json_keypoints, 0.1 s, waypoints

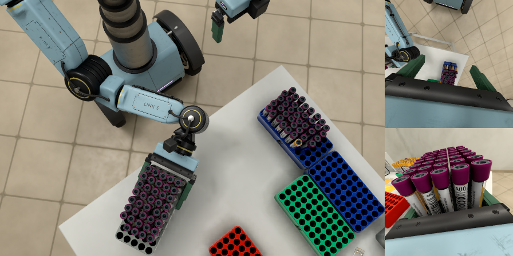R 618 -257 87, 44 -86 -25, -89 -46 2, 104. L 448 100 318, 0 0 -100, 0 100 0, 110. Camera 707 -227 975, -19 15 -97, 60 80 1
{"right": {"points": [565.3, -153.5, 117.5, 672.9, -228.8, 85.9, 562.5, -285.4, 88.8]}, "left": {"points": [447.9, 99.6, 438.0, 447.6, 164.7, 318.0, 447.8, 34.7, 318.0]}}

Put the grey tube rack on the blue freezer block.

{"right": {"points": [565.9, -153.9, 110.7, 665.1, -234.0, 80.9, 571.7, -281.9, 83.5]}, "left": {"points": [447.0, 100.1, 438.3, 446.8, 165.0, 318.3, 447.0, 35.0, 318.3]}}
